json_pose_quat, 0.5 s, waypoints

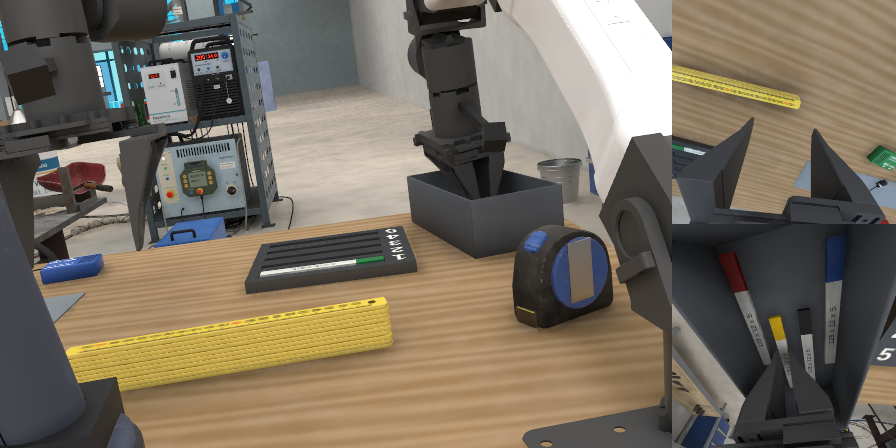R 528 -331 18, 15 -9 -99, -11 99 -10, 11. L 261 48 107, -3 -3 -100, -1 100 -3, 75. Camera -226 -91 203, 97 -8 -22, -12 -98 -14
{"right": {"position": [0.528, -0.331, 0.018], "rotation": [0.071, -0.058, 0.995, -0.048], "gripper": 0.011}, "left": {"position": [0.261, 0.048, 0.107], "rotation": [0.013, 0.003, -1.000, 0.013], "gripper": 0.075}}

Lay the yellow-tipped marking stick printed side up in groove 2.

{"right": {"position": [0.499, -0.309, 0.084], "rotation": [0.063, -0.134, 0.988, -0.041], "gripper": 0.006}, "left": {"rotation": [0.015, 0.009, -1.000, 0.011]}}
